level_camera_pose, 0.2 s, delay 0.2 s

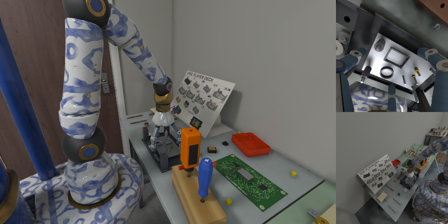R -21 404 599, 0 100 -1, 43 -1 -90, 111, tips 0 -64 147, 55 32 146, -55 31 147. Base. Camera 437, 0 40 92, 100 0 0
R495601400500600499543499410111t500500500i500500500m500500500 B500500500

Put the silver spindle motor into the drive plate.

R494591400500600499545499411112
